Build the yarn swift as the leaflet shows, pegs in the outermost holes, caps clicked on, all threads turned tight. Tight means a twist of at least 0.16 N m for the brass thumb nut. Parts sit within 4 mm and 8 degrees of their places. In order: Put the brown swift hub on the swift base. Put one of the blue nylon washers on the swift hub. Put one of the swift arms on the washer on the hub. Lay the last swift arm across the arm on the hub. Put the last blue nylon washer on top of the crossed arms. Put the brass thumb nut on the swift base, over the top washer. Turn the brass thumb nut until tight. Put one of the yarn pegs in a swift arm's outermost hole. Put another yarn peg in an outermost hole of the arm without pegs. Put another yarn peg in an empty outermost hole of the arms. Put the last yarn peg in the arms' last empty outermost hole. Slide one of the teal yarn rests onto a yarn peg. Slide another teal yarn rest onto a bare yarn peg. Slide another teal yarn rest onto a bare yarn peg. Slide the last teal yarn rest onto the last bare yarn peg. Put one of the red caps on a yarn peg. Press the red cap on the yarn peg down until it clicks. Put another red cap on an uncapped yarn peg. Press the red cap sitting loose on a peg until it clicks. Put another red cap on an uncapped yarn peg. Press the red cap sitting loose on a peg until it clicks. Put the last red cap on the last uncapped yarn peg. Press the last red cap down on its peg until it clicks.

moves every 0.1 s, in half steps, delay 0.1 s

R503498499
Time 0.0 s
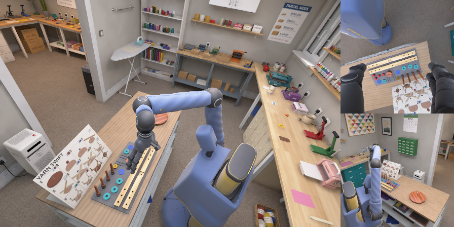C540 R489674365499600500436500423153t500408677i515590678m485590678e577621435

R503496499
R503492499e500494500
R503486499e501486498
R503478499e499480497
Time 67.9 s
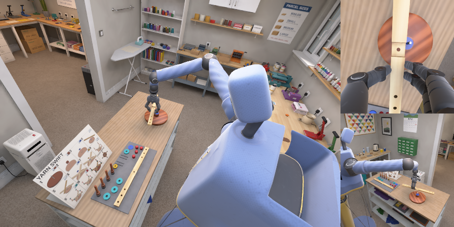C540 R490736531501600502600499491028t500475675i515525678m485525677e586603523

R511496500
R520500504503500499500
R528504510
R532504511502500501500
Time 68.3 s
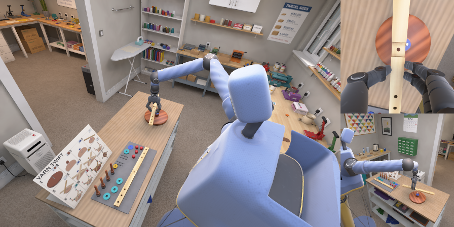C540 R494737532502600503600499491028t500475675i515525678m485525677e590603523

R530504510
R524502506502502501500
R513498501
R504498500502500501500
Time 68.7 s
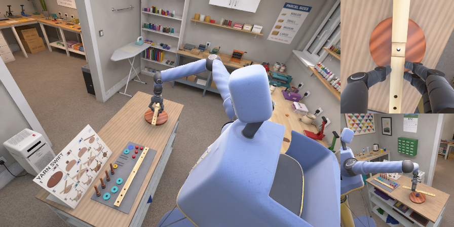C540 R498738534501600504600500490028t500475675i515525678m485525677e595604524

R501500498
R502502496
R502502496
R502502496
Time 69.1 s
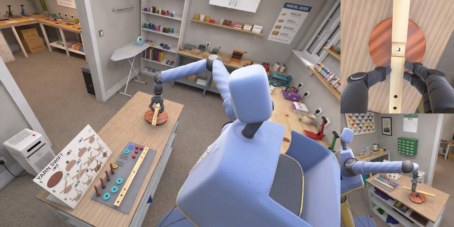C540 R499739535500600504600500491028t500475675i515525678m485525677e595604524

R500504496e499516502
Re501518503
hold
hold
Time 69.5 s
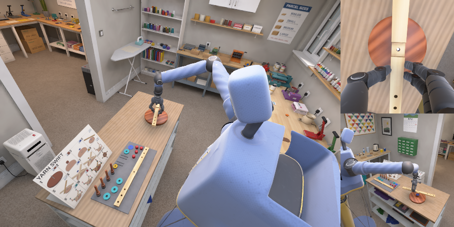C540 R498740535500600504600500491028t500475675i515525677m485525677e595606525

hold
hold
R501504498
R501516498
R502528496
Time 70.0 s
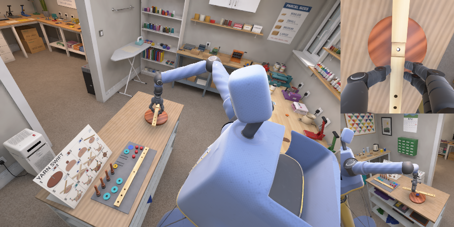C540 R499742535501600504600500491028t500475675i515524677m485525677e595608525

R502532496
R501528498
R501522498
R502514496
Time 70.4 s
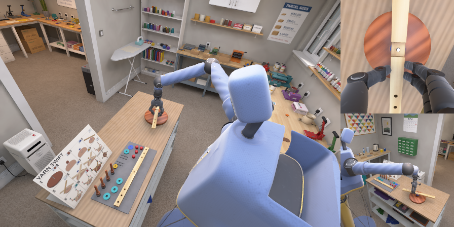C540 R499749535501600504600500491028t500474675i515524677m485525677e593612525

R502508496
hold
hold
hold
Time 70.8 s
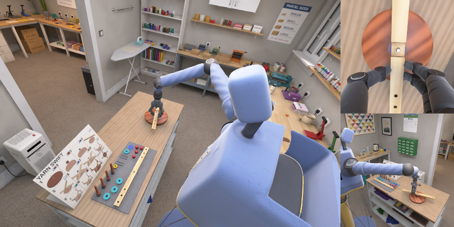C540 R499751535500600504600500491028t500474675i515524677m485525677e593612525

Rt500515495i500488496m500489497
Rt500499500i500499500m500499500
Rt500499500i500501500m500501500
Rt500498500i500503500m500503500
Rt500498500i500504500m500504500
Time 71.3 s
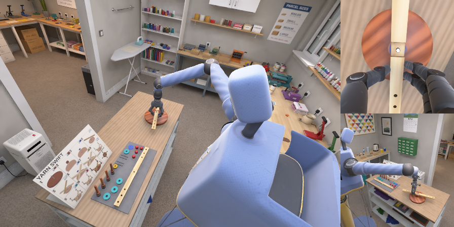C540 R499750535500600504600500491032t500472676i515526678m485526678e593612525

Rt500494500i500508500m500507500
Rt500493500m500506500
hold
Rm500502500
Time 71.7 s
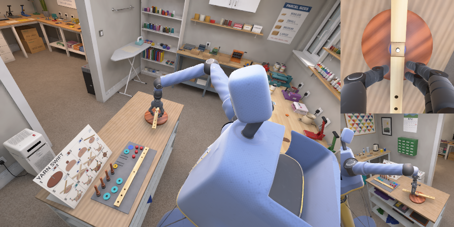C540 R499751535501600504600500491045t500465676i515533678m485533678e593612525

hold
Rm500501500
hold
R500488496
R499474497
R499458491
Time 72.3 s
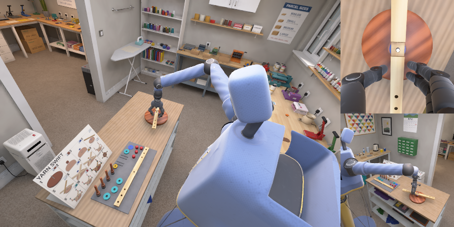C540 R499749534500600504600500491048t500464676i515534678m485534678e594611525

R498446480e503474497
R491448459
R484460430500502500500
R477476408498504499500
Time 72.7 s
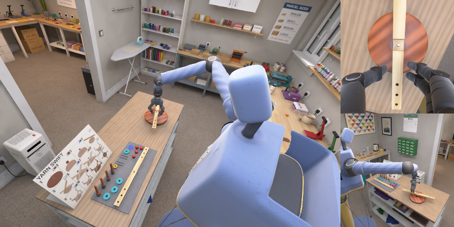C540 R498740530500600504600500491048t500464676i515534678m485534678e595607524

R475492399498504499500
R475502394498504499500e455502494
R477506395498504499500
R477504395500504500500
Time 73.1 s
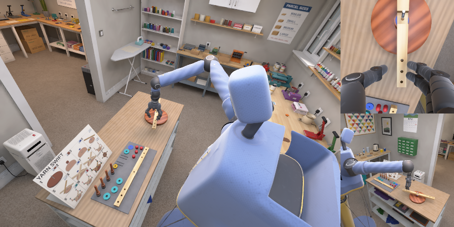C540 R492738507500600504599500487048t500464676i515534678m485534678e585606523

R477506395500504500500
R476506397497504501500e446514490
R476508397497506501500e441508486
R474508396497506501500
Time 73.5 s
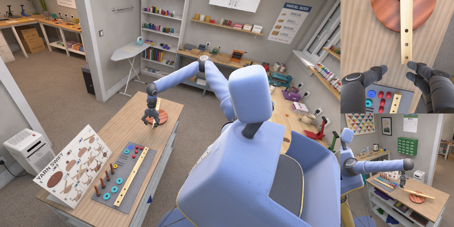C540 R488740487501600504599500484048t500464676i515534678m485534678e576607521

R477508395498504499500
R477506395498504499500
R477508395497506501500
R474506396e429514473
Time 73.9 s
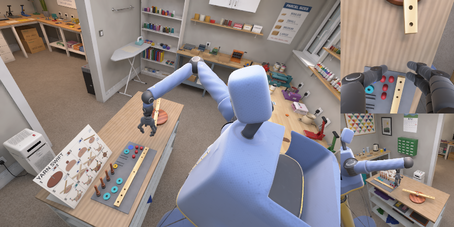C540 R482743461501600503598500480048t500464676i515534678m485534678e557611515

R477508395497504501500e428512470
R477508395498506499500
R477508395498506499500
R476506397499504502500
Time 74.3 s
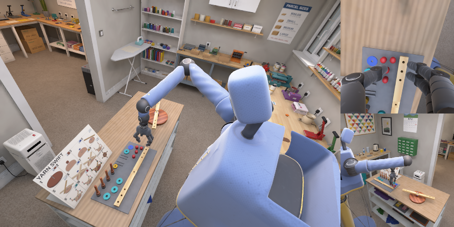C540 R478745441501600502597500476048t500464676i515534678m485534678e544613509

R477508395499504502500
R476506397497504501500e427516452
R476506397498506499500
R477508399
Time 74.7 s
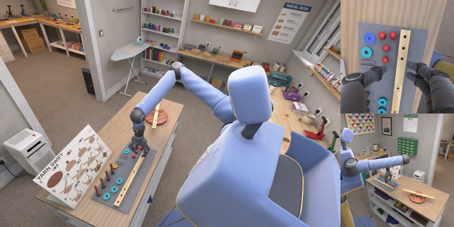C540 R472747416500600501596500472048t500464676i515534678m485534678e522617495

R477510399499504502500
R478508406499504502500
R482508412
R483510426498502499500e455518453
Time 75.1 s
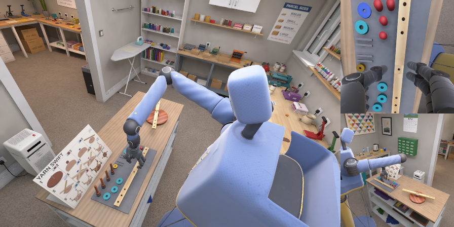C540 R468749395500600501595500469048t500464676i515534678m485534678e508623481

R485512437e462518462
R490512452499502502500e475520472
R493514469e484516482
R498516484
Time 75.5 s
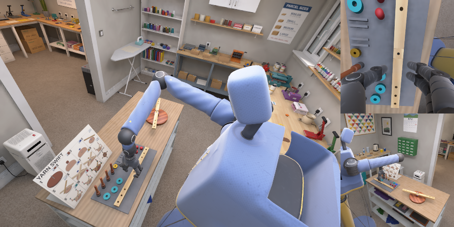C540 R465752384500600500595500468048t500464676i515534678m485534678e502625474

R500508494
R501506498
hold
hold
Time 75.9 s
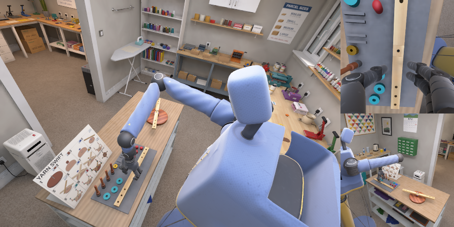C540 R465755382500600500595500468048t500464676i515534678m485534678e501627473

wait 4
R502498496
hold
hold
R502500496
hold
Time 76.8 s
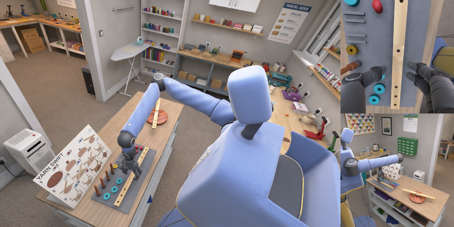C540 R465755382500600500595500468048t500464676i515534678m485534678e501627473

hold
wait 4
R500508496
R498522495
R498534495
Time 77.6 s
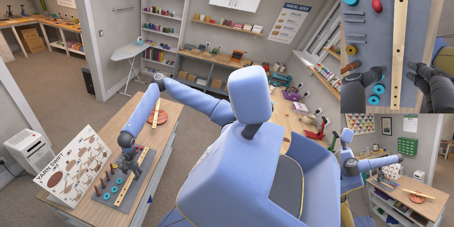C540 R465756382500600500595500468048t500464676i515534678m485534678e500629472

R500540496
R500532496500500500500
R501522498
R501510498
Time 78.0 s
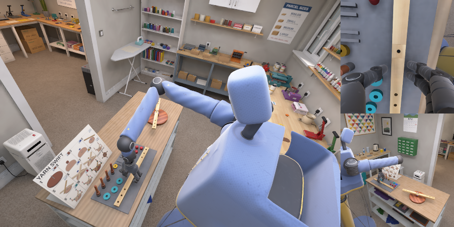C540 R464764381500600500595500468048t500464676i515534678m485534678e500635472

hold
hold
Rt500507500i500492500m500492500
Rt500511500i500489500m500489500
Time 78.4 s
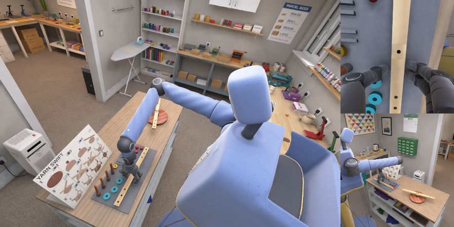C540 R465765381500600500595500468048t500464676i515534678m485534678e500635472

Rt500507500i500494500m500494500
Rt500506499i500495499m500495499
Rt500515494i500488496m500488496
Rt500526489i500480493m500480493
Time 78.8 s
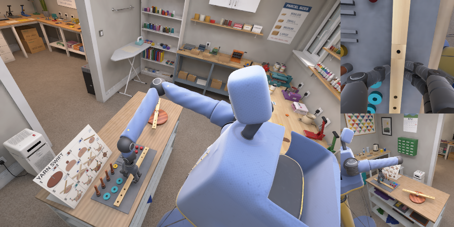C540 R464765381500600500595500468031t500473676i515526678m485526678e500635472

Rt500527488i500479492m500479492
Rt500528488i500476491m500477491
R502498496
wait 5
R498498499
hold
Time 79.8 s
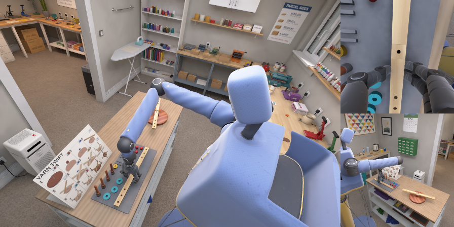C540 R465765381500600500595500468028t500475675i515525677m485525677e500635472

hold
hold
R501482498
R501466498
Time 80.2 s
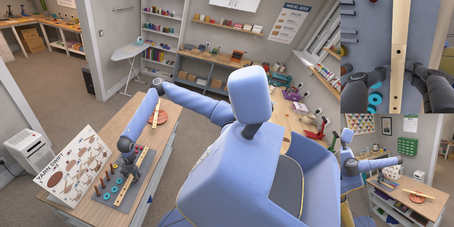C540 R464764382500600500595500468028t500475675i515525677m485525677e500634472

R503446503
R507434514e514452519
R515434543500508500500e532446542
R525446571501516498500
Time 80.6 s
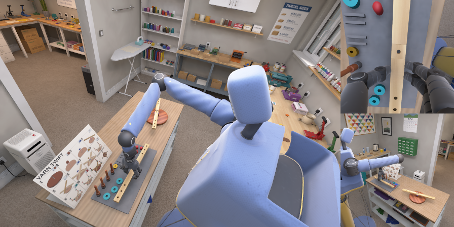C540 R465753384500600500594500467028t500475675i515525677m485525677e502628474

R530462590501520498500
R530472599501522498500
R532482600501524498500
R532484600501526498500e585486566
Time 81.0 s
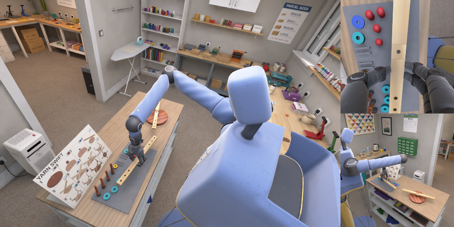C540 R472746408500600500587500450028t500475675i515525677m485525677e521620494

R532486600501526498500e589484563
R528486598501526498500e590488559
R527488602501528498500e591494553
R525486606501528498500e592492549
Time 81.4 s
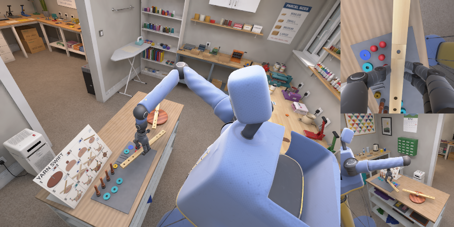C540 R478743428501600499577499436028t500475675i515525677m485525677e536617505

R523486605503530499500e588492543
R520486604503530499500e582490536
R518488603501528498500e576492530
R515484606501530498500
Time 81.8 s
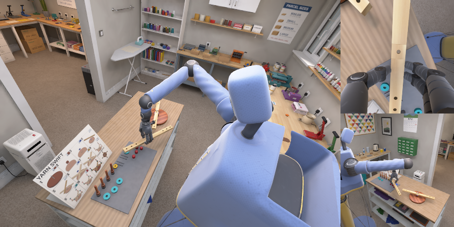C540 R482741455501600498558498419028t500475675i515525677m485525677e560615517

R513486605503530499500
R511486604503528499500
R510486606503530497500
R509486603503530497500e542492509
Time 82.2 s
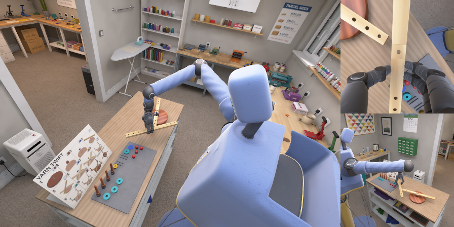C540 R485738479502600498538498408028t500475675i515525677m485525677e574614521

R503486603503528499500e538490507
R501484607503528499500
R500484604503526499500
R498486603503526499500
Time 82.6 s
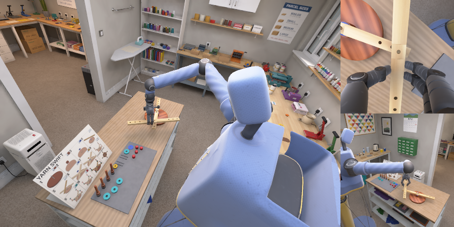C540 R485736503502600498518498402028t500475675i515525677m485525677e582613523

R496486604503524499500
R495486600501524498500e494480498
R496488594503522499500e479470493
R494488586504518500500e483482495
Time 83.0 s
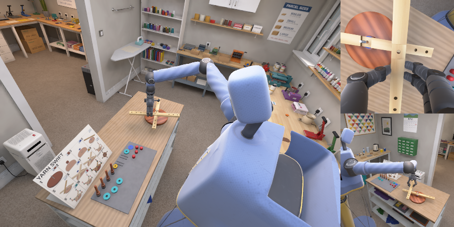C540 R483734526502600498500498400028t500475675i515525677m485525677e582609523

R497496570503514499500
R497496559503512499500
R499500543
R499504528
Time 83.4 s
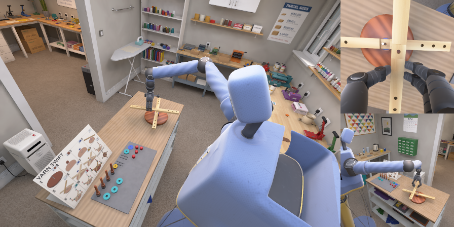C540 R482734540503600498491498400028t500475675i515525677m485525677e580610522

R500504511
R499502502
R499500497
R502498496
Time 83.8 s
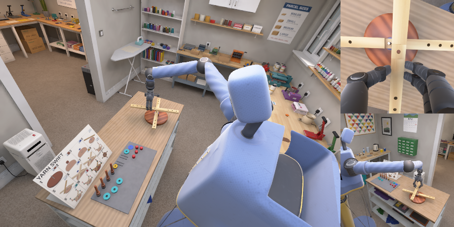C540 R482736542503600498491499400028t500475675i515525677m485525677e579611522

R502496496
hold
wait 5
R503496499
R506498502
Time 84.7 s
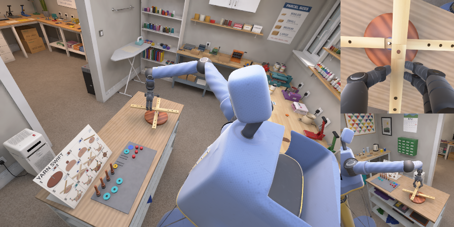C540 R482736542503600499491499400028t500475675i515525677m485525677e579611522

R513500510
R519504517499498497500
R520504519
R518504518500498500500
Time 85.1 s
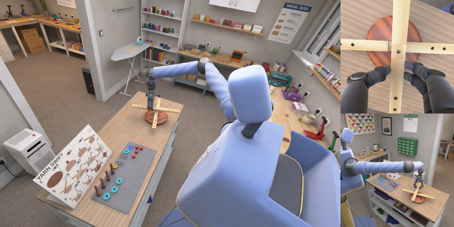C540 R486737546504600498492498400028t500475675i515525677m485525677e581612523

R514500514
R508498506
R503498499
R500502496
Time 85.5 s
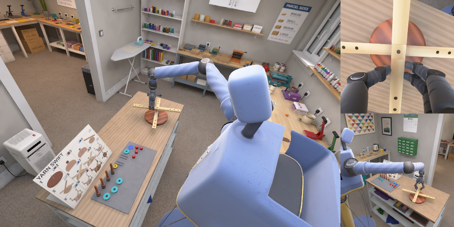C540 R488738549503600498493498400028t500475675i515525677m485525677e583612523

R499510497e484506498
R499516497
R500514496
R502508496
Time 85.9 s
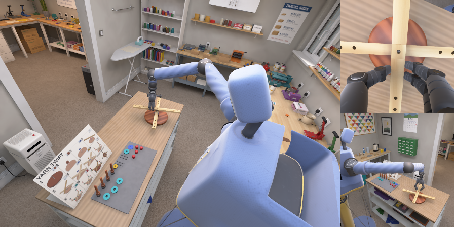C540 R487742549503600498493498400028t500475675i515525677m485525677e581613523

hold
R502496496
hold
R502496496
hold
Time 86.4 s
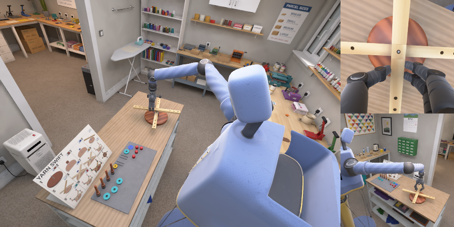C540 R488743549503600498493498400028t500475675i515525677m485525677e582614523

hold
R501502498
R502508496
R500508496
R498506495
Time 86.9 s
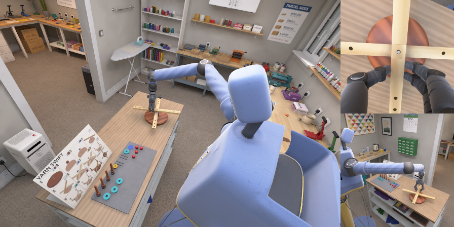C540 R488744549503600498493498400028t500475675i515525677m485525677e581614523

R500504496
R503502497
R503498499
R502498501
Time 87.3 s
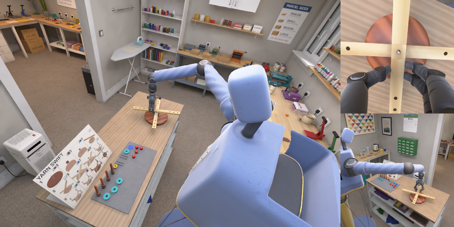C540 R488746548503600498493498400028t500475675i515525677m485525677e581616523

R500498500
R499498497
R498498495
R500498494
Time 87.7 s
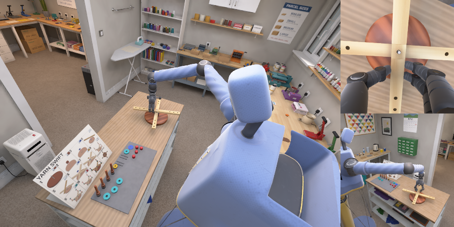C540 R487747549503600498493498400028t500475675i515525677m485525677e581616523

R502500494
R503502497
R503502499
R501502498
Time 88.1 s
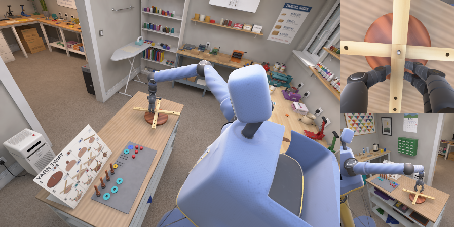C540 R488748549503600498493498400028t500475675i515525677m485525677e581617523

R501500498
R499498497
R500498496
R500498494
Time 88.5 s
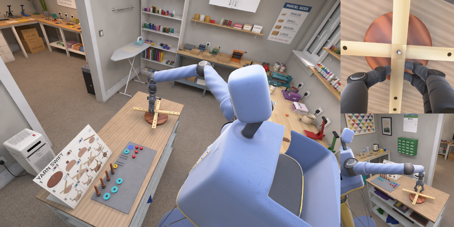C540 R487749549503600498493498400028t500475675i515525677m485525677e580617523

hold
R502498496
R503498499
R503498499
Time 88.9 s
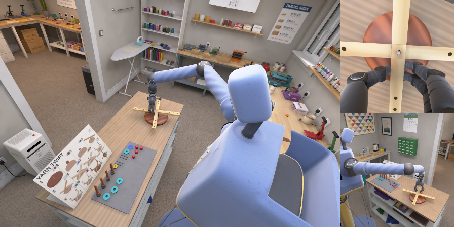C540 R488749548503600498493498400028t500475675i515525677m485525677e580617523

R501500498t500527489i500475490m500477492
R500502496
R500502496
R499500497
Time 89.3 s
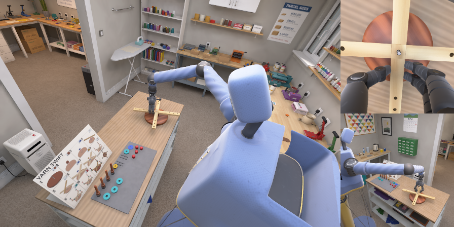C540 R488751549503600498493498400028t500475675i515525677m485525677e580618523

R501498498
R502498496
hold
hold
Rt500521492i500481493m500483494
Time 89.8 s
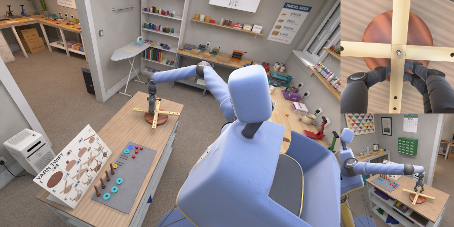C540 R488751549503600498493499400028t500475675i515525677m485525677e580618523

Rt500507498i500493498m500494499
Rt500499500i500501500m500501500
Rt500498500i500502500m500502500
Rt500497500i500503500m500503500
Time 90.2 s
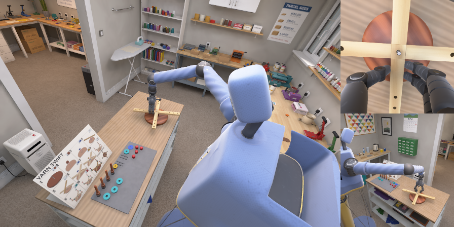C540 R488751549503600498493499400032t500472675i515527677m485527677e580618523

Rt500497500i500504500m500504500
Rt500493500i500507500m500506500
hold
Rt500496501m500504501
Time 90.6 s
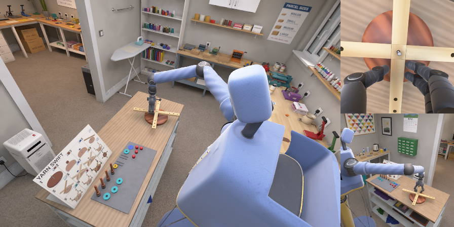C540 R488751549503600498493498400044t500466676i515533677m485532678e580619523

Rt500498501i500502501
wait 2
R499494497
R499484497
R502474496
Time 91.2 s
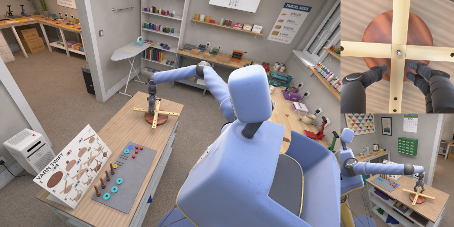C540 R487750549503600498493498400048t500464677i515535678m485534678e580618523

R502468496
R502470496
R499480497
hold
